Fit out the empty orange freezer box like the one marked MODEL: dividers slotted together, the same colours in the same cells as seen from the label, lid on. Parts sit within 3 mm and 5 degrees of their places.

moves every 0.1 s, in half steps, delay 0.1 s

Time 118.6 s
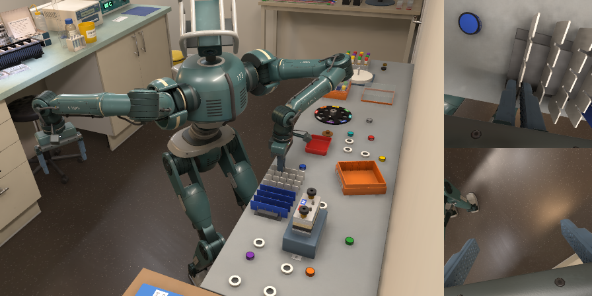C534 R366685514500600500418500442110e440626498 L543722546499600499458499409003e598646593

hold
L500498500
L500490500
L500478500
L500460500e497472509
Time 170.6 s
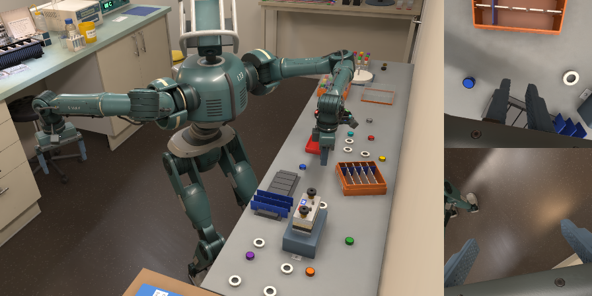C534 R366685514500600500418500442110e440626498 L574704530500600499482499402022e602646600

L405500463500514500500
L405500463500514500500e453492436
L405500463501516501500e446494435
L407500465499516501500e444498439
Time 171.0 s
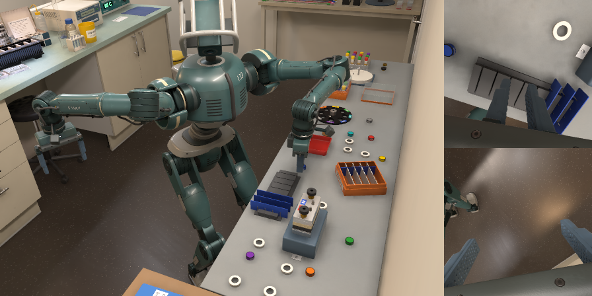C534 R366685514500600500418500442110e440626498 L553704522500600500472500404022e593645585

L411504466499514501500e443504444
L420508468500512500500e443504449
L437518476500510500500
L458526483499506501500
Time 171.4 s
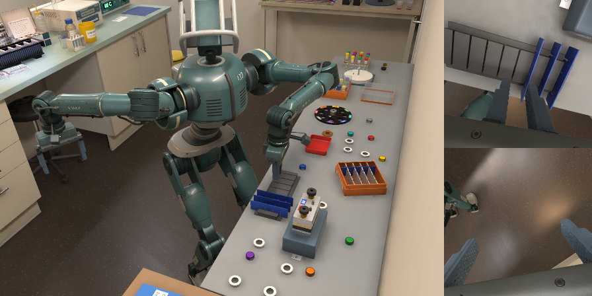C534 R366685514500600500418500442110e440626498 L533705515500600500462500408022e580645573

L480526492499504501500
L493518496
L499510499
hold
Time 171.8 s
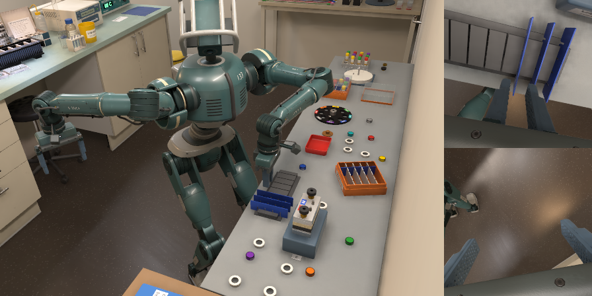C534 R366685514500600500418500442110e440626498 L527710512500600500458500409022e576648569

L501500501
hold
L500500500
L500506500
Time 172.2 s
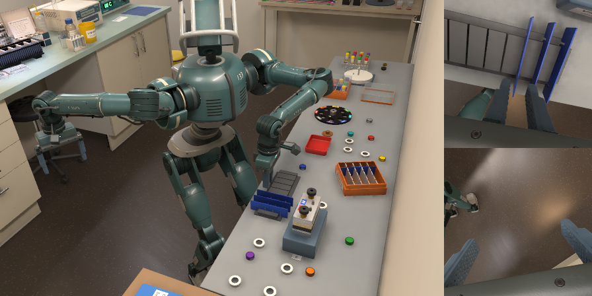C534 R366685514500600500418500442110e440626498 L527710512500600500458500409022e576648569

L500516500
L501528501
L501536501
L501538501
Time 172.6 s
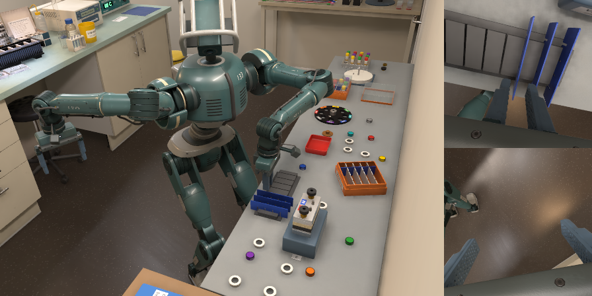C534 R366685514500600500418500442110e440626498 L527714512500600500458500409022e576650569

L500534500
L499524501
L500516500
hold
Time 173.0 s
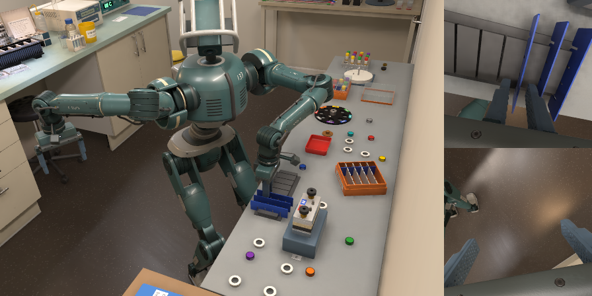C534 R366685514500600500418500442110e440626498 L527721513500600500458500409022e577654568

hold
L500500500500498500478
hold
hold
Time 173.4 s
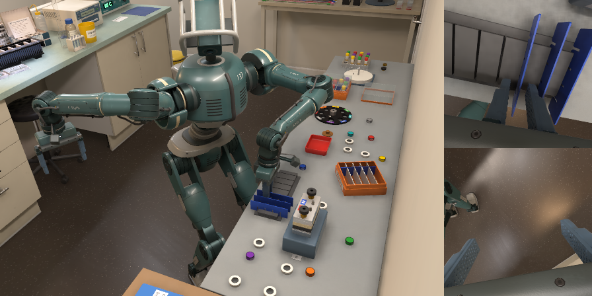C534 R366685514500600500418500442110e440626498 L527722512500600500459500409022e577654568

hold
hold
hold
hold
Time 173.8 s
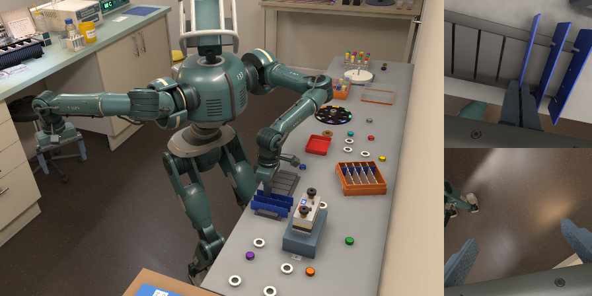C534 R366685514500600500418500442110e440626498 L527722512500600500459500409001e577655568

L500494500
L500484500e499484501
L500466500
L499446501
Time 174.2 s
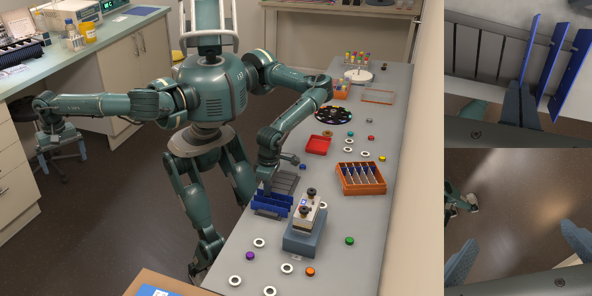C534 R366685514500600500418500442110e440626498 L528720512500600500459500409001e577653568

L504432501
L509426503
L524434506500496500500
L546452513500492500500
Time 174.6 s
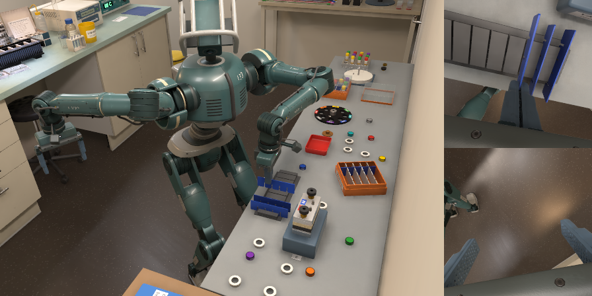C534 R366685514500600500418500442110e440626498 L528706513500600500459500409001e577646570

L571472520500490500500e544480541
L590488527500488500500
L600498531501484499500
L604502532501484499500
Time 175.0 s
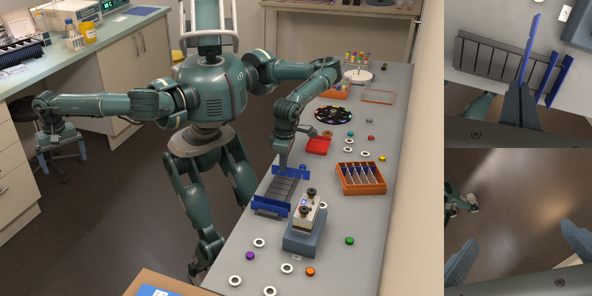C534 R366685514500600500418500442110e440626498 L543699517500600499466499406001e586642579

L604502532500484500500
L603500531500484500500e543502560
L601500532501484499500e536500558
L603500531500484500500e533506556
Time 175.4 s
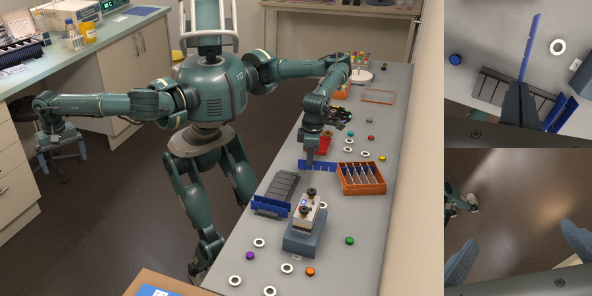C534 R366685514500600500418500442110e440626498 L566699524500600499478499402001e598644593

L603500531500484500500e530508556
L603500531501484499500e524506550
L597504528501484499500e518508542
L586514526500486500500e515512536
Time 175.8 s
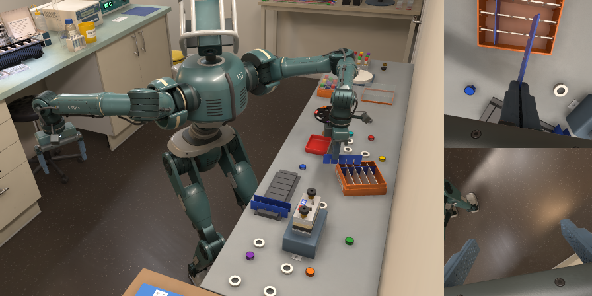C534 R366685514500600500418500442110e440626498 L588699531500600500490500400001e604645605

L566526521500490500500
L543536513500494500500
L524538506501496499500
L509530503
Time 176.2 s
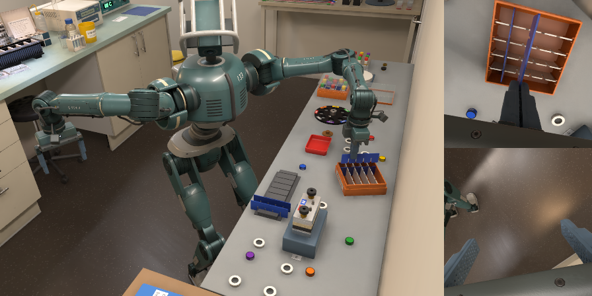C534 R366685514500600500418500442110e440626498 L603705536500600500498500400001e607649611

L500518500
hold
hold
hold
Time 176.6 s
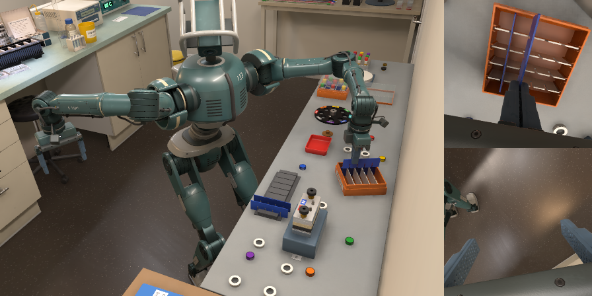C534 R366685514500600500418500442110e440626498 L604709536500600500499500400001e607651611

L499502499499500501500
L499506499
L501510499497500500500
L501512499
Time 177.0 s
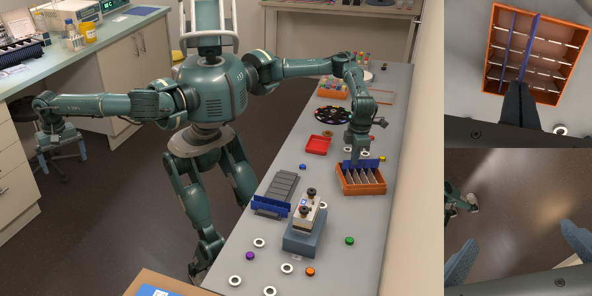C534 R366685514500600500418500442110e440626498 L604710536500600500499500400001e607651611

L500512500
L499512501
L500510500
L500510500
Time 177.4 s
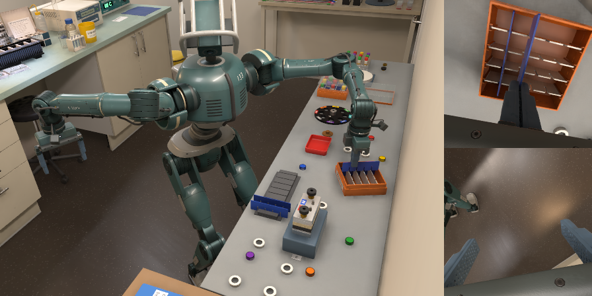C534 R366685514500600500418500442110e440626498 L604712536500600499499499400001e608652611

L500510500
L500510500
L500510500
L500512500
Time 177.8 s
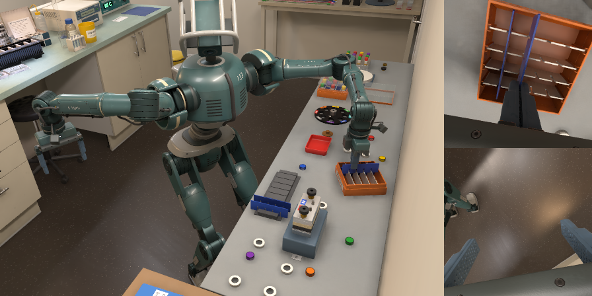C534 R366685514500600500418500442110e440626498 L604715536500600499499499400001e608653611

L500512500
L500510500
L500510500
L500510500
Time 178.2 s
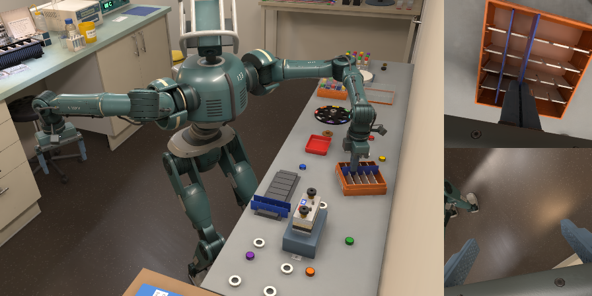C534 R366685514500600500418500442110e440626498 L604717536500600499499499400001e608654611

L500510500
L500510500
L500510500
L500510500
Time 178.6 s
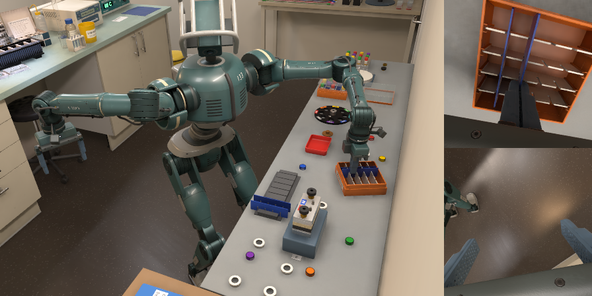C534 R366685514500600500418500442110e440626498 L604719536500600499499499400001e608655611

L500512500
L500512500
L500508500
hold
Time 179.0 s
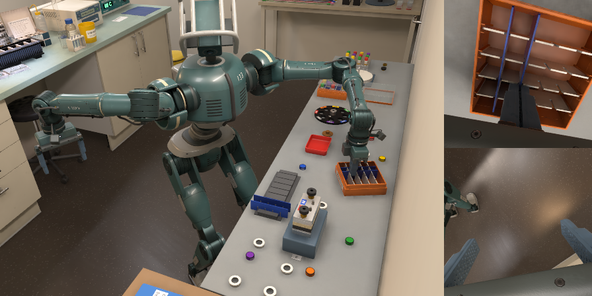C534 R366685514500600500418500442110e440626498 L604722536500600499499499400001e608656611

hold
L500500500500500500513
Le499490499
hold
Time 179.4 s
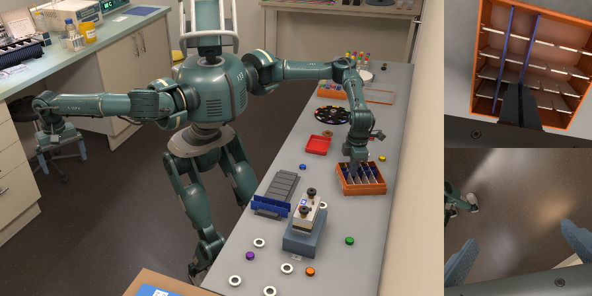C534 R366685514500600500418500442110e440626498 L604722536500600499499499400007e608657611

hold
hold
L500492500
L500480500
L500462500
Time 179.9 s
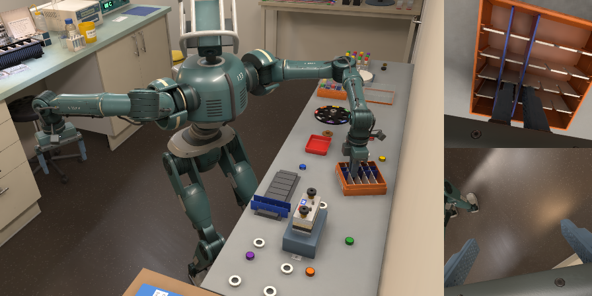C534 R366685514500600500418500442110e440626498 L604721536500600499499499400014e608655611

L499446499
L489438495500502500500
L474440489500504500508
L451458482500508500500
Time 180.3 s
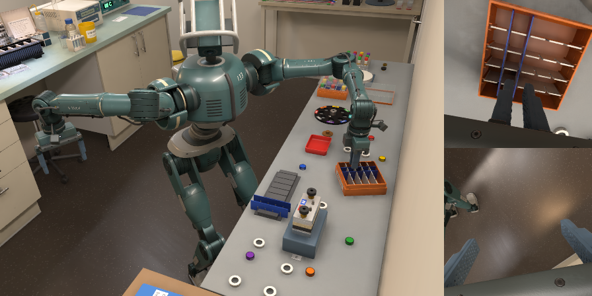C534 R366685514500600500418500442110e440626498 L603711535500600499499499400014e607651611

L431476474500510500500
L417490469503512500500e480484454
L407496465503514500500e476488447
L403500463500514500500e473494444
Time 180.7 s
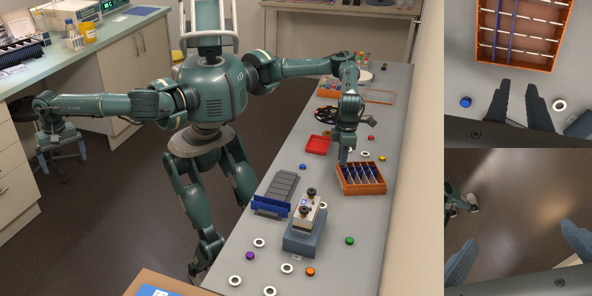C534 R366685514500600500418500442110e440626498 L589704530500600499491499400022e604648604

L403502463500514500500e469496443
L403500463500516500500e463494440
L403498463500516500500e457494438
L403498463499514501500e454496441
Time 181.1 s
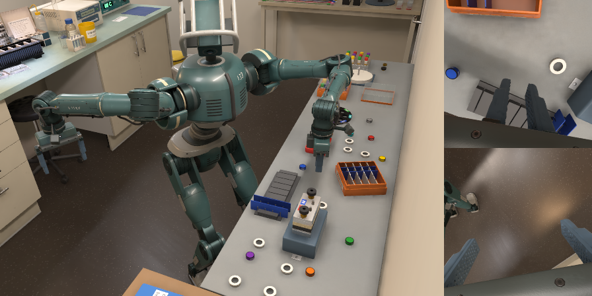C534 R366685514500600500418500442110e440626498 L568704522500600500480500402022e597646591

L403500463499514501500e449496441
L403502463500514500500
L405500463500514500500
L407504465500514500500
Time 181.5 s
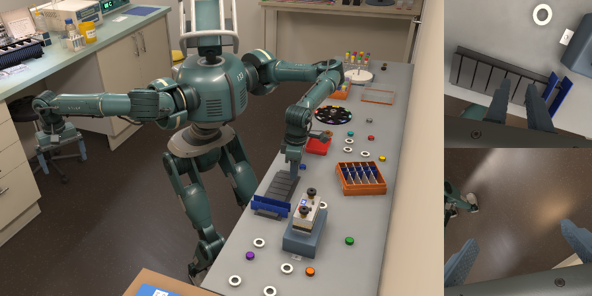C534 R366685514500600500418500442110e440626498 L546704514500600500470500405022e586645578

L413508467500514500500
L431516474499510501500
L453524483499508501500e465506478
L474526489e478510485
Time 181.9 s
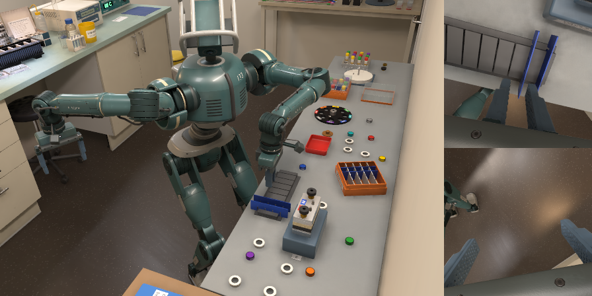C534 R366685514500600500418500442110e440626498 L528706507500600500461500408022e573648567

L490520496e493512493
L499512499e501504501
hold
hold
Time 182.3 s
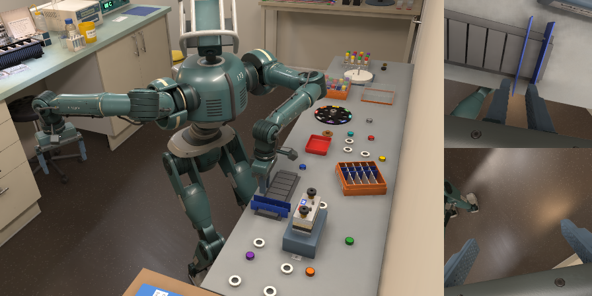C534 R366685514500600500418500442110e440626498 L524711505500600500459500409022e570649565

hold
L501506501
L500514503
L500528503
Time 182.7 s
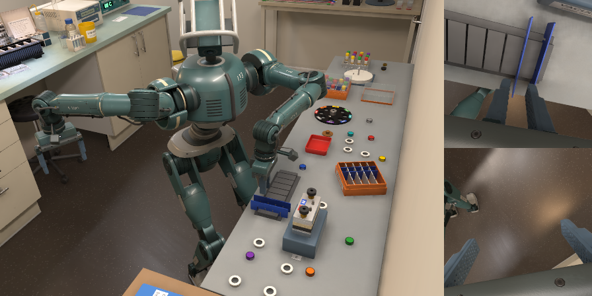C534 R366685514500600500418500442110e440626498 L524711505500600500459500409022e570649565

L501536501
L501538501
L500536500
L500526500
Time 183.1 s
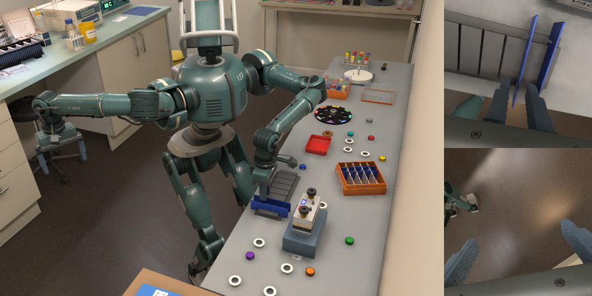C534 R366685514500600500418500442110e440626498 L524719506500600500459500409022e570653565

L500514500
L500506500
hold
hold
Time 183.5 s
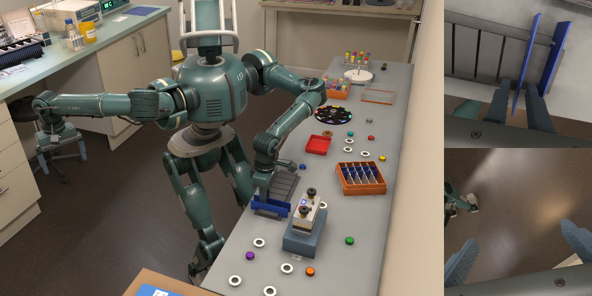C534 R366685514500600500418500442110e440626498 L524722506500600500459500409022e570655564

L500500500500500500478
hold
hold
hold
hold
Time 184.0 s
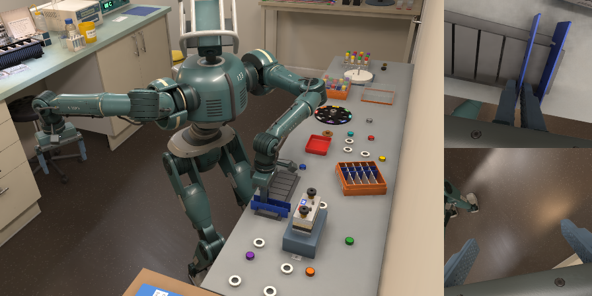C534 R366685514500600500418500442110e440626498 L524722506500600500459500409004e570655564

hold
L500494500
L500486500
L500468500
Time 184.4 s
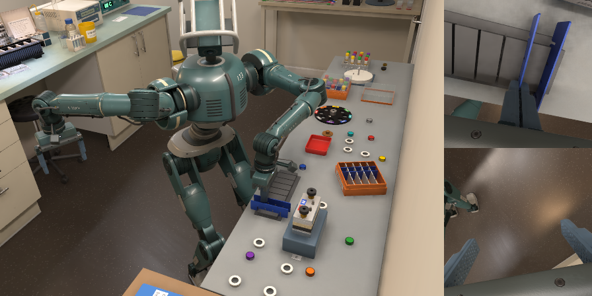C534 R366685514500600500418500442110e440626498 L524722506500600500459500409001e570655564

L500448500
L504432501
L510426501500498500500e502454510
L527432506500496500500e515460517
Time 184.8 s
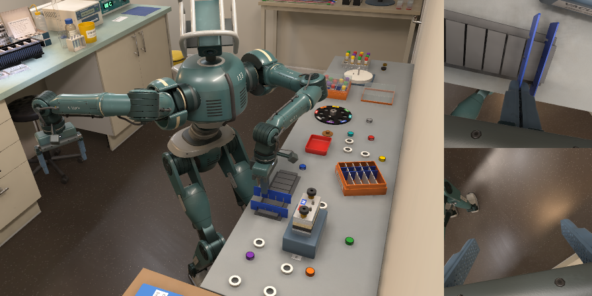C534 R366685514500600500418500442110e440626498 L525711506500600500459500409001e571650565

L547450514500494500500e532474524
L570472522500490500500
L591488528501486499500
L604496529501484499500
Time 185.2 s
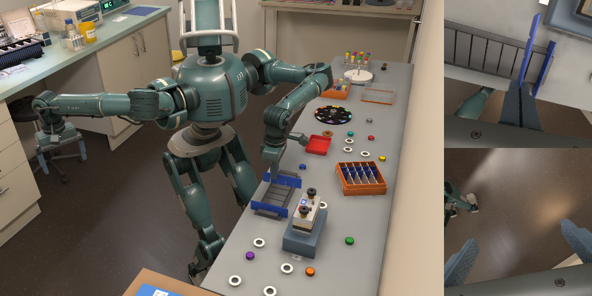C534 R366685514500600500418500442110e440626498 L534700509500600499463499407001e577644571

L606500531500484500500
L607502532500484500500e557500559
L607500532500484500500e550500558
L606500531500484500500e543502554
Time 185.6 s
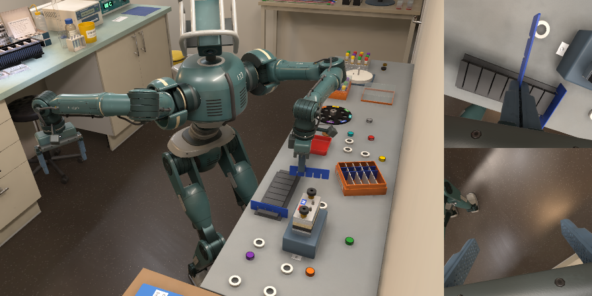C534 R366685514500600500418500442110e440626498 L558699516500600500475500403001e591644583

L606500531500484500500e538506553
L606500531501484499500e533506550
L607500532501484499500e528506549
L601506529500484500500e524506545
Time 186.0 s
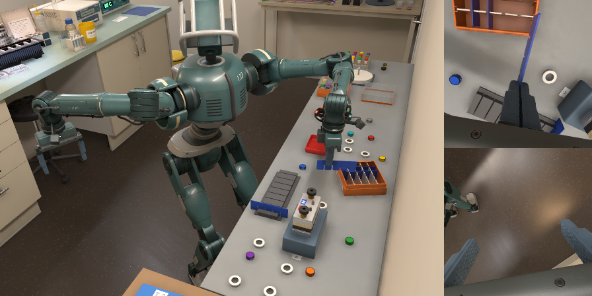C534 R366685514500600500418500442110e440626498 L581699522500600500487500401001e600645596

L591514526500486500500
L571524520500490500500
L547534514500494500500
L526536508501496499500
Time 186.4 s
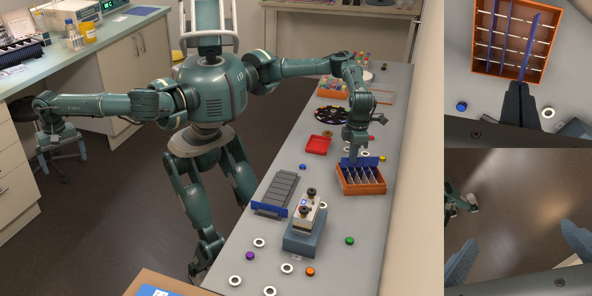C534 R366685514500600500418500442110e440626498 L601702528500600500497500400001e604648604

L509530503
L501518499
L500508500
hold
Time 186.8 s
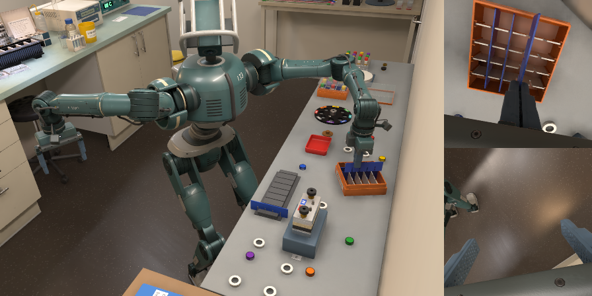C534 R366685514500600500418500442110e440626498 L604709529500600500499500400001e605651604

hold
hold
L500502500
L499506499499500501500
L497510500
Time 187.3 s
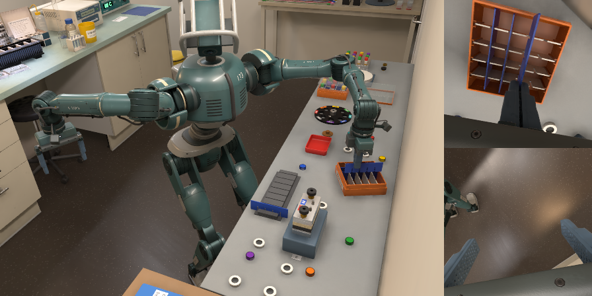C534 R366685514500600500418500442110e440626498 L604709529500600500499500400001e605651604

L499512501
L500512500
L500512500
L500510500
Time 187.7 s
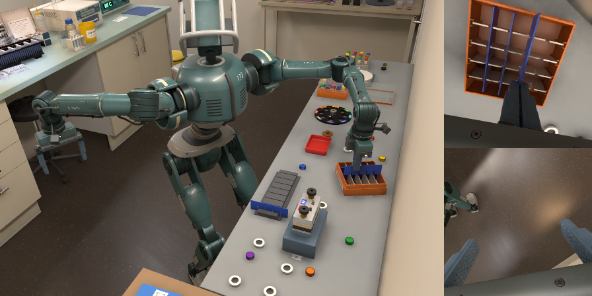C534 R366685514500600500418500442110e440626498 L604712529500600500499500400001e605652605

L500510500
L500512500
L500512500
L500510500
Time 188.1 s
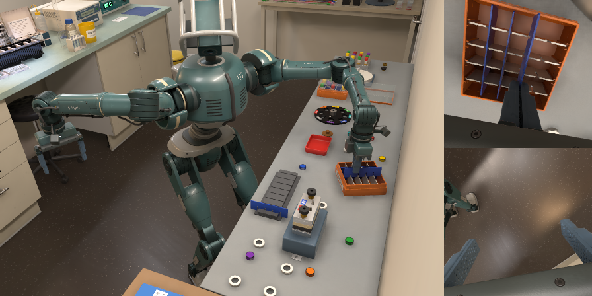C534 R366685514500600500418500442110e440626498 L604714529500600500499500400001e606654605

L500510500
L500510500
L500510500
L500512500
